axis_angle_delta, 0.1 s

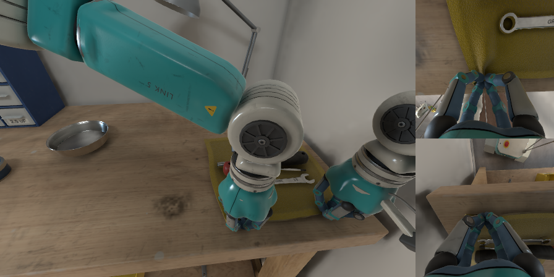R 385 -181 16, 13 3 -99, 52 85 10, 0, tips 0 -4 124, 5 0 125, 0 7 123, -8 0 123. L 336 -14 14, 4 2 -100, 85 -53 3, 1, tips 0 10 120, 10 0 120, 0 -5 125, -4 0 125. Base. Camera 162 15 318, 80 14 -59, 17 -99 0

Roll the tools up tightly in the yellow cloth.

right position: -0.1 -0.1 -0.2; rotation: -0.58 0.71 -0.40 0.2; thumb: 0.0 2.9 -2.4; index: -4.0 0.0 -3.9; middle: 0.0 -3.6 -3.4; ring: 3.5 0.0 -3.3
left position: 0.0 0.0 0.0; gripper: 0.0; thumb: 0.0 -2.0 -1.5; index: -3.1 0.0 -2.6; middle: 0.0 3.8 -3.8; ring: 3.7 0.0 -3.8
base: 0.0 0.0 0.0
